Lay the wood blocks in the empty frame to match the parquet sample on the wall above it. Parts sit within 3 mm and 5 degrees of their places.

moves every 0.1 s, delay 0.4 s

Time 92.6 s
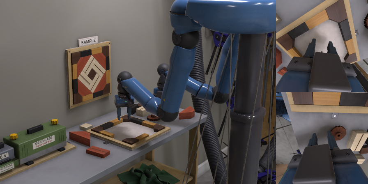C518 R532697784496600493411500546036e605664762 L481698761496598519598500522042e532662694

R501500503 L509499553502514500500
L509499553501514500500
L509498552501514500500
L508498549501514500500
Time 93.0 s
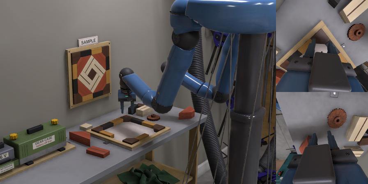C518 R538697800499600499409499541036e606664763 L485698789501597525600500498042e526656708

L506499540501513500500
L505499530501511500500
L502499517500507500500
L500499508500504500500
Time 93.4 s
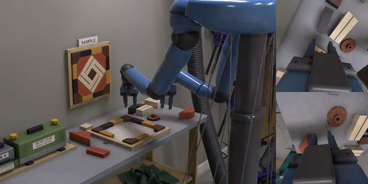C518 R539697801499600500409499541036e606664763 L489698809506596526598500478042e521645726

L500499502
hold
hold
hold
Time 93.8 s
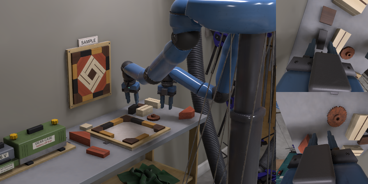C518 R539698801499600500409499541036e606664763 L492698825511596525592500461042e518631739

hold
hold
hold
L499500500
hold
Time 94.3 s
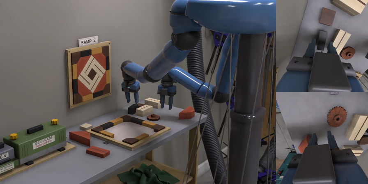C518 R539697801499600500409499541036e606664763 L492697826511596525591500459042e518630740

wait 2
L501504500501501500500
L501508500
L501511499500501500500
L501511500500501500500
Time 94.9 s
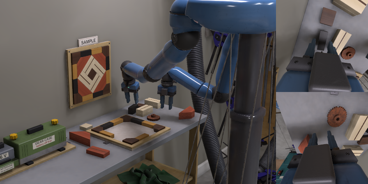C518 R539698801499600500409499541036e606664763 L491698827511596525591500459042e517629740

L501510500
L500506500
L500502500
L500500500
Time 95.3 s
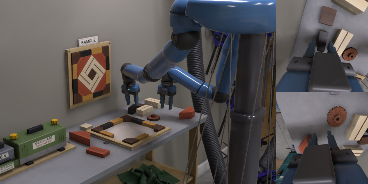C518 R539697801499600500409499541036e606664763 L492701826512596525591500458042e517629740

L500500500500500500460
L500500500500500500460
L500500500500500500460
hold
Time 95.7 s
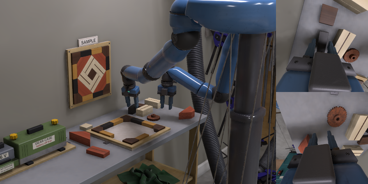C518 R539698801499600500409499541036e606664763 L492704827512596525590500457042e517628741

L500499500500500500463
hold
L500498499
L500493498500499500500
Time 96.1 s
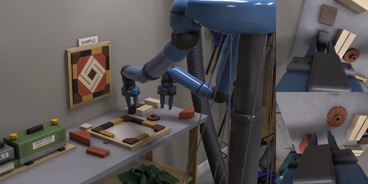C518 R539698801499600500409499541036e606664763 L492704827512596525590500457030e517627742

L499487495500497500500
L497483486500493500500
L496482476500489500500
L495486465500486500500
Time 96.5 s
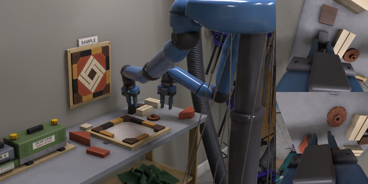C518 R539698801499600500409499541036e606664763 L492703826512596525591500458028e517628741

L493492455500484500500
L491498449500484500500
L491500448499483500500
L491501448499483499500
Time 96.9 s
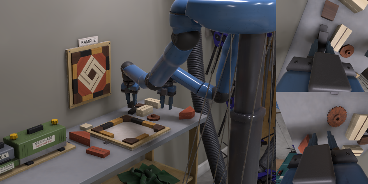C518 R539698801499600500409499541036e606664763 L490696819508596527595500470028e519638733

L491502448500483499500
L491502448500483500500
L491501448499483500500
L491501448499483500500
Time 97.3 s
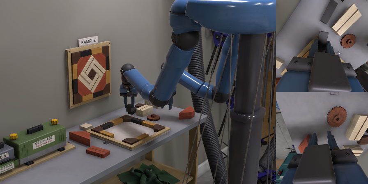C518 R539697800499600500409499541036e606664763 L487695797501596528600500494028e525652715

L490501447499483500500
L490501447499483500500
L491501448499483500500
L491501448499483500500
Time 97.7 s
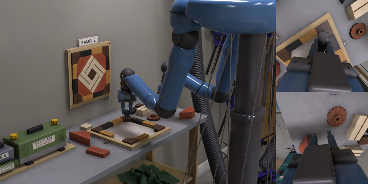C518 R539697801499600500409499541036e606664763 L483695774495596528598500520028e531660698

L491501448500482500500
L491502448500482500500
L492504450499483500500
L493507456499484500500
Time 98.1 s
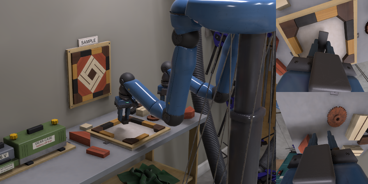C518 R539698801499600500409499541036e606664763 L479695751488596525590499544028e538664684

L494511465499485500500
L495510477499489501500
L497507488500493501500
L499504495500497500500
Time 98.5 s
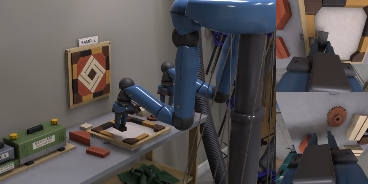C518 R539697800499600500409499541036e606664763 L476696729482596521575499566028e547665675

hold
hold
hold
hold
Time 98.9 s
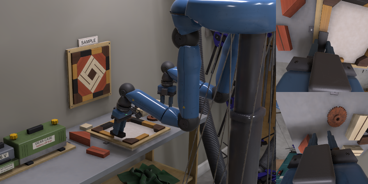C518 R539697801499600500409499541036e606664763 L474700720479596518564500577028e553665671

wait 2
L502501500500499500500
L503502500499499499500
L502505500
L500507500500499500500
L500509500
L500510500
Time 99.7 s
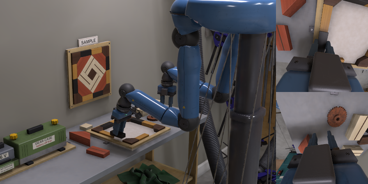C518 R539697801499600500409499541036e606664763 L474700720479596518564500577028e553665671

L500509499
L500506499
L500504499
L499502499
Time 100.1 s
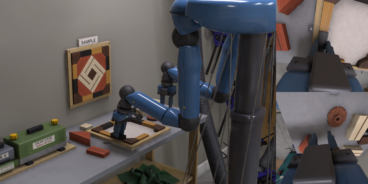C518 R539697801499600500409499541036e606664763 L475703720479596517563500578028e554665671

hold
hold
hold
hold
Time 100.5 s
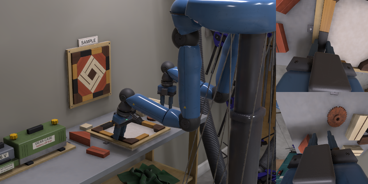C518 R539697801499600500409499541036e606664763 L475706720479596518563500577028e555665671

L500501499499500500510
L500501499499500500508
hold
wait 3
R500500500500500500506 L499499500
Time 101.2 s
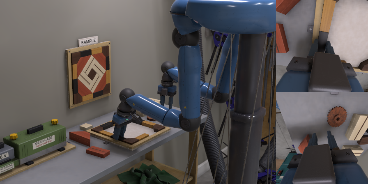C518 R539698801499600500409499541036e606664763 L475706720479596518564500577028e555665671

R499500501 L498493500
R496500502 L495486501
R487499507500500499500 L485481502
R477499513 L472479503500500499531
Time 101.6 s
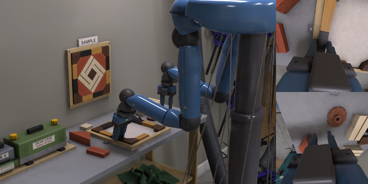C518 R539697800499600500409499541036e606664763 L475706719479596517564500577036e555665671

R467500518 L461486504498500498500
R461501522 L455494505497500497500
R459500523 L454499505496500495500
R460499522500500500500 L454500504494500493500
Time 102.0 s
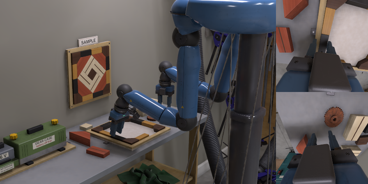C518 R535697803500600500409500541042e603664765 L470700720479596517563500577036e551665673

R461499521 L457499503494500493500
R460500522 L459499503494500493500
R461501521 L467500503494500494500
R464502520 L475499502494500494500
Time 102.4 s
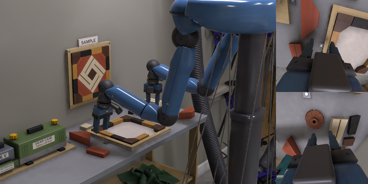C518 R520698811500600500409500541042e588659773 L453698722484598513563500577054e531663682

R471505517 L486499500496499496500
R478507513 L494499500498499498500
R487507507500501501500 L499499500499500499500
R494504503
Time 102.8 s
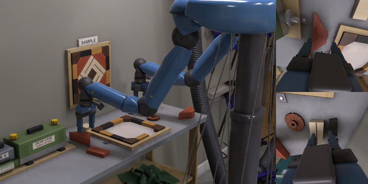C518 R500698821501600500409501541042e572649782 L434698723496600503564500577067e510655690

hold
R500500501501500500500
hold
hold
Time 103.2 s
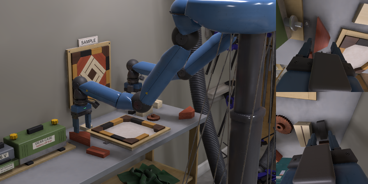C518 R492701826500600499409501542042e562640787 L431698723500600499563500578067e503651693

hold
hold
R501505499
R501510499
R501514500
